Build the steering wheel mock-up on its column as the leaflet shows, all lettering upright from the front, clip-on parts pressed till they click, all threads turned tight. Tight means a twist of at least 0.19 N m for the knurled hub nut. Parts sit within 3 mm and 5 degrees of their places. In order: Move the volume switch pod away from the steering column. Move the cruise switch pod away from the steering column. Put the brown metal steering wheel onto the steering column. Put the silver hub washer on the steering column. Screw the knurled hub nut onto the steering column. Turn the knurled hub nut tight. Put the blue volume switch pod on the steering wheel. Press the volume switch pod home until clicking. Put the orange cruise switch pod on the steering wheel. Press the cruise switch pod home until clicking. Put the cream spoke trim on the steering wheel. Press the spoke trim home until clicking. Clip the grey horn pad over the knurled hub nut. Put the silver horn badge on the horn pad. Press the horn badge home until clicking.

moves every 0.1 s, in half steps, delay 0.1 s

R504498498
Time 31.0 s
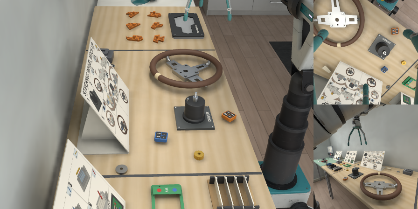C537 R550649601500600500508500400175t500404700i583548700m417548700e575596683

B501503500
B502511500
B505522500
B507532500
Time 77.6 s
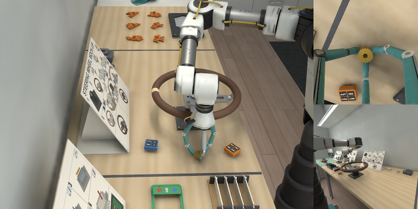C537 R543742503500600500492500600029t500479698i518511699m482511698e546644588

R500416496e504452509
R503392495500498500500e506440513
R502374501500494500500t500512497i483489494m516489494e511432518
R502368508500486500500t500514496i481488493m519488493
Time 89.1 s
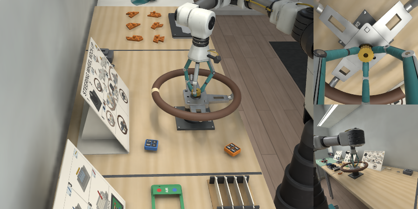C537 R543712561500600500401500489028t500479698i518510699m483510699e585639639

R502498497500640500500e507498504
R502498497500644500500
R502496497500644500500
R502498497500644500500
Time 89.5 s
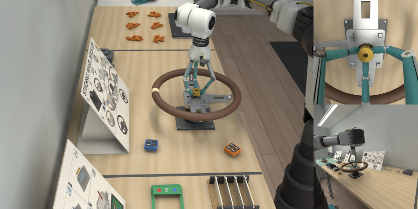C537 R543712561500600500422500563028t500479698i518510699m482510699e585639639

R500498496500644500500e505498503
R500496496502644501500
R500496496502644501500
R499496497500644500500
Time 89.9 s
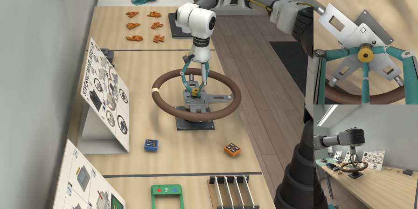C537 R543712561500600500491500600028t500479698i518511699m482510699e585639638

R499498497500646500500
R499498497500646500500e507498504
R499498497500646500500
R498496499500644500500
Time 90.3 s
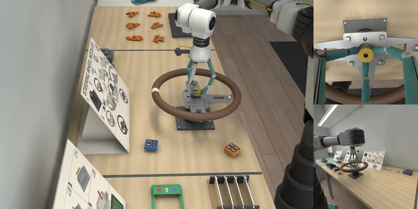C537 R543712560500600500566500575028t500480698i518511699m482510699e585639638

R498498499500644500500
R500498500502644501500e505498503
R500498500502646501500
R500498500502646501500
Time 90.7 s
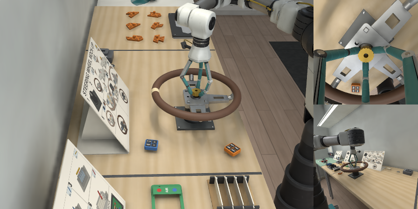C537 R543712560500600500600500504028t500480698i518511699m482510699e585639638

R500496500500644500500
R500498500500644500500e507498504
R502498501500644500500
R502498501500646500500
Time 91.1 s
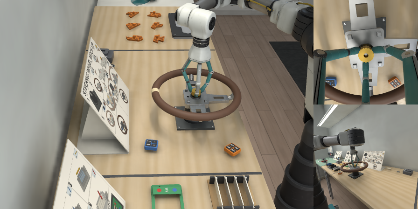C537 R543712560500600500572500430028t500480698i518511699m483510699e585638638

R503498499500646500500
R503498499501644498500e506498506
R503498499501620498500
R503496499500578500500m525487490
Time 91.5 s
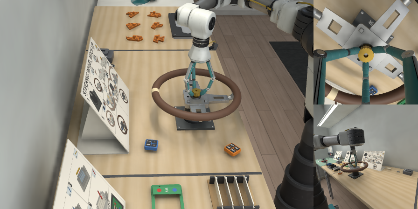C537 R543712560500600500501500400028t500480698i518511699m483510699e585638638

hold
hold
hold
hold
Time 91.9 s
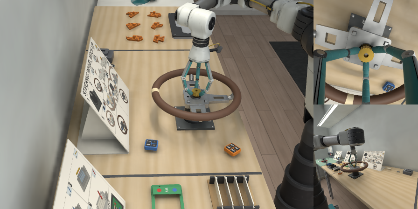C537 R543712561500600499485499401028t500480698i518511699m483511699e585638639

R504498498500494500500t500512496i482489493m519490493
R504498498500482500500t500504499i494496498m507496498
R504496498500444500500t500499500i501500500m499500500
R504496498500406500500t500499500i501500500m499501500
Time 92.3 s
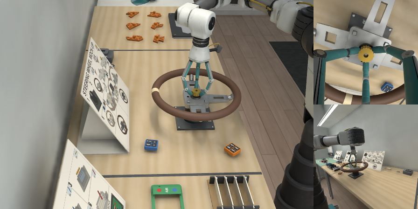C537 R543712560500600499495499400031t500478699i519512699m481511700e585638639

R503498499502376501500t500498500i502500500m499501500
R501498498502364501500t500498500i502500500m499501500e502498501
R501498498502360501500t500495500i504501500m495503500
R502498497500358500500
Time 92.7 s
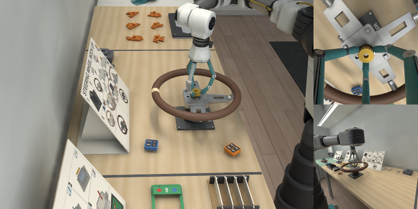C537 R543712561500600500562500421037t500475699i522513699m479513700e585638638

R502496497500356500500t500497501
R504498498500356500500i501501500
R501498498500356500500e508498507
R503498499500358500500
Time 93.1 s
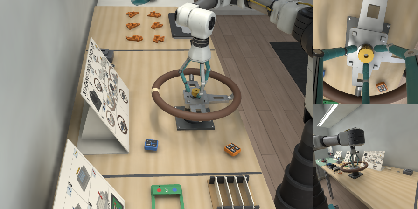C537 R543712561500600500600500490043t500472700i524514700m476514700e585639638

R501498498499358502500
R504498498499358502500
R502498497499358502500
R504498498500356500500e503498502
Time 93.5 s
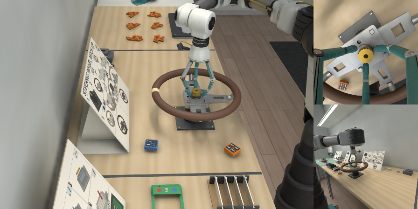C537 R543712560500600500577500564044t500472700i524514700m476514700e585639639

R501498498500356500500
R501496498500356500500
R501496498500358500500
R504496498500358500500
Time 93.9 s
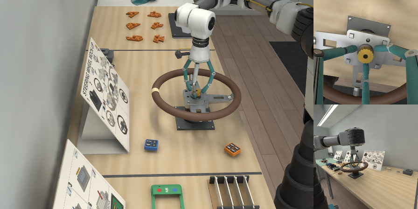C537 R543712561500600500507500600044t500472700i524514700m476514700e585639638

R504498498500358500500e509500508
R502498497499358502500
R501498498499358502500
R503500499500356500500
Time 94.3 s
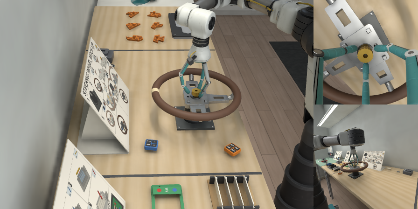C537 R543712560500600500433500574044t500472700i524514700m476514700e585639638

R503498499500356500500e505500503
R502496497500356500500
R502496497500358500500
R502496497500364500500
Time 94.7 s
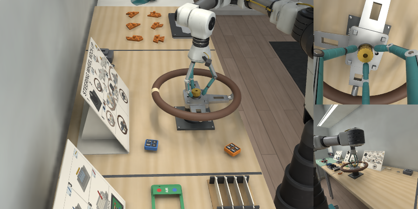C537 R543712561500600500400500503044t500472700i524514700m476514700e585639638

R501498498500402500500
R503498499500444500500
hold
R504498498
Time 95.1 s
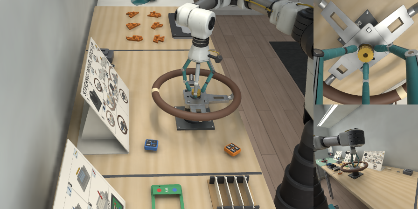C537 R543712561500600500408500461044t500472700i524514700m476514700e585640639

hold
R502498497
Rt500505500i496497500m505497500
hold
Rt500505500i496497500m505497500
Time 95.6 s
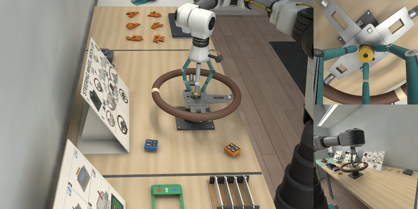C537 R543712561500600500408500461038t500475700i522513699m478513700e585640638

Rt500505500i496498500m504497500
Rt500504499i496498499m504497499
Rt500510497i488494496m512493496
Rt500516494i481489492m519489492
Rt500517494i479488492m521488491
R501496498500524500500e507494504
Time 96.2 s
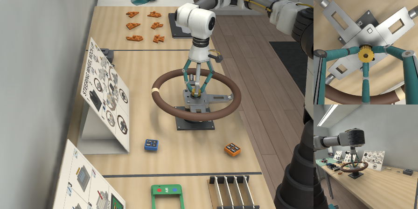C537 R543713561500600500408500461029t500479699i518510699m483510699e585640638

R501496498500568500500t500518494i477488491m523487490
R501496498500608500500
R502496497502632501500m521486491
R502496497502640501500m521485491e503498502
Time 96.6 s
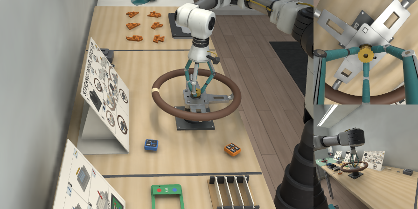C537 R543713561500600500400500498028t500479699i519509699m484511699e585639639

R501496498500642500500
R501496498500644500500
R501496498500644500500
R501496498500644500500i476490491e504498500
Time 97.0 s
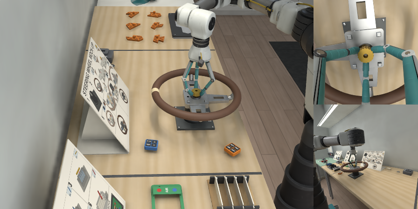C537 R543713561500600500429500570028t500479699i519509699m483510699e585639639

R501496498500644500500
R501496498500646500500
R501496498502646501500
R501496498502646501500e503498502
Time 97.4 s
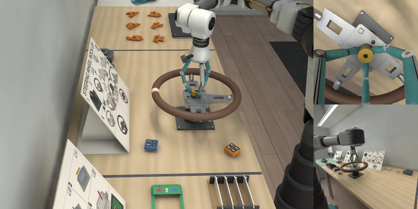C537 R543713560500600499502501600028t500479699i518510698m482510699e585639639

R501496498500644500500
R501496498500644500500
R501496498500644500500
R501496498500644500500e507498504
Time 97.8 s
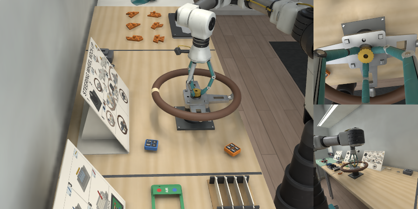C537 R543713560500600500574500568028t500479698i518510698m482510699e585639639

R501496498500644500500
R501496498500644500500
R502496497501646498500
R502496497501646498500m524485490e502496501
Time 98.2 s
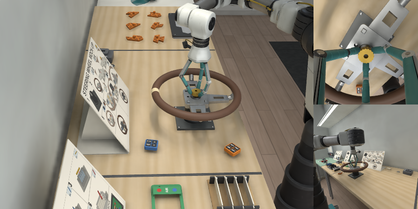C537 R543713561500600499600500494028t500480698i518511699m482511699e585639639

R502496497500644500500
R502496497502644501500
R502496497500644500500
R502496497500644500500
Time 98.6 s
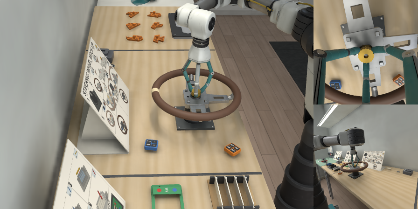C537 R543713561500600500564500423028t500480698i518510699m483511699e585639638

R501496498500644500500e507496504
R501496498500620500500
R502496497500578500500
hold
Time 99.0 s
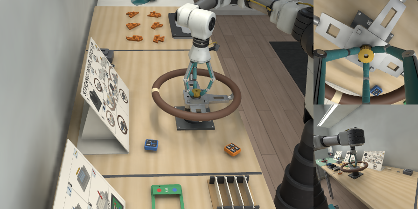C537 R543713561500600500495500400028t500480698i519510699m483511699e585638639

Rt500517495i475490491m522484490
hold
hold
R501496498500494500500t500513496i481493494m517488493
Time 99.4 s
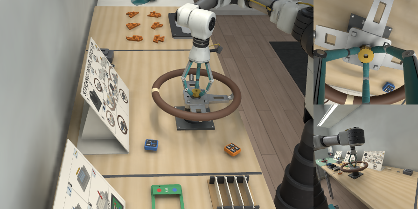C537 R543713561500600500485500401028t500479698i518510699m483511699e585638639

R501496498500482500500t500504499i494497498m506496498
R501496498500444500500t500499500i501500500m500501500
R501496498500406500500t500499500i501500500m499501500
R502498497502376501500t500499500i501500500m499501500
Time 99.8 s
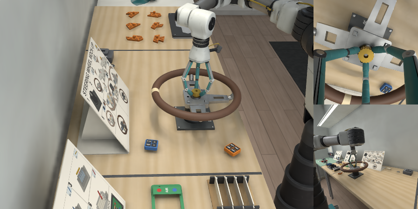C537 R543713561500600499501499400032t500477699i520511699m481511699e585639639

R502498497502364501500t500498500i502500500m498501500e506500506
R504498498500358500500t500497500i503501500m497502500
R503498499500358500500m498502500
R503498499500356500500i502501500m498502500
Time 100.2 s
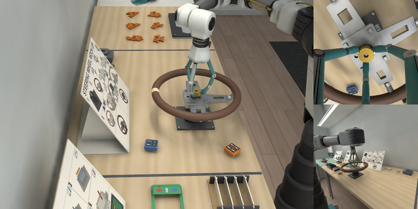C537 R543713560500600500569500428038t500475699i523512699m478513699e585639638

R503498499500358500500t500498500i501501500m498501500e505500503
R502498497499358502500
R502498497499358502500t500498501
R504498498499356502500i501501500m499500500
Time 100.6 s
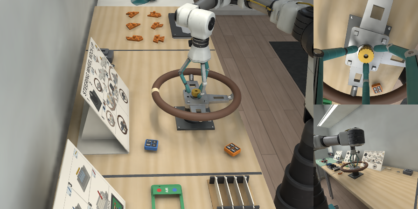C537 R543713560500600500600500499042t500473699i524513699m476514699e585639638

R503498499500356500500e505498503
R503498499500356500500
R501496498500358500500
R502496497499358502500
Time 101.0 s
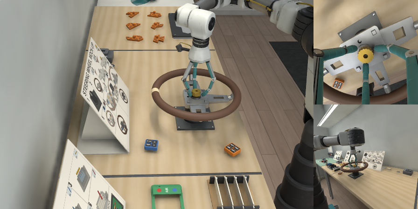C537 R543713561500600500570500572044t500472700i525514699m476514699e585639638

R502496497499358502500
R504498498499358502500e509498505
R503498499500356500500
R501498498500356500500
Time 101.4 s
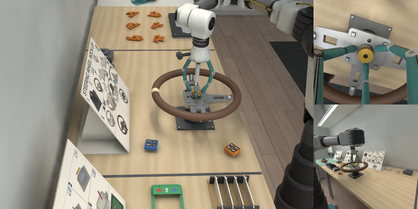C537 R543713560500600500497500600044t500472700i525514699m476514699e585639639

R502498497500356500500
R502498497500358500500
R503498499500358500500e505500503
R503498499499358502500
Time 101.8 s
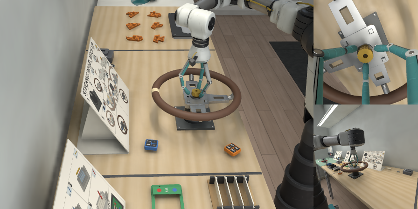C537 R543713560500600500426500567044t500472700i525514699m476514699e584639638

R501496498499358502500
R504498498500358500500
R502498497500364500500e503498502
R502498497500400500500
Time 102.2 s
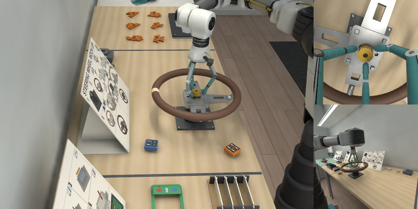C537 R543713561500600500400500494044t500472700i525514699m476514699e585639638

hold
hold
hold
hold
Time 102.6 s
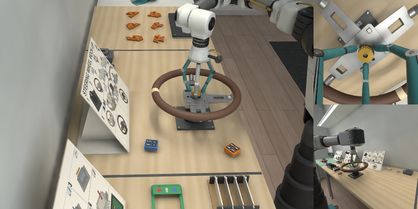C537 R543713560500600500408500462044t500472700i525514699m476514699e585639638

hold
Rt500505500i496498500m504498500
Ri492495500
Rt500505500i496498500m504498500
Rt500505500i496498500m504498500
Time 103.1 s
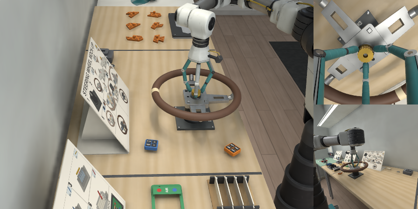C537 R543713560500600500408500461034t500477700i520511699m479512699e585639638

Rt500501500i501500500m504498500
Rt500504499i496497499m504497499
Rt500512496i486492495m512492495
Rt500518494i478488492m519488492
R503498499500524500500
R501498498500566500500i480488493m519488493
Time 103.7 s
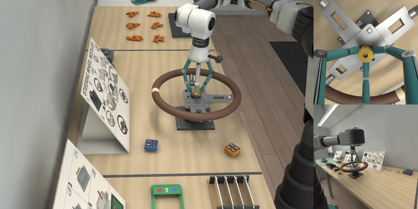C537 R543713560500600500407500464028t500479699i518511699m483511699e585639638

R501496498502606501500i480487492
R501496498502630501500t500517494i479487492m519487492
R502498497500640500500t500518494e507498504
R502498497500644500500i478487491
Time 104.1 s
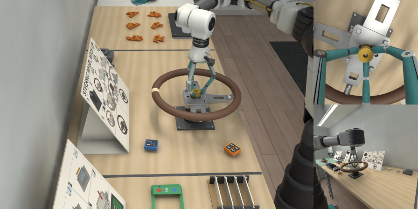C537 R543713561500600500404500527028t500479699i517510699m483511699e585639638

R502496497500646500500t500519494m520486492
R502498497500646500500i478486491
R502496497500644500500
R501496498500644500500e507498504
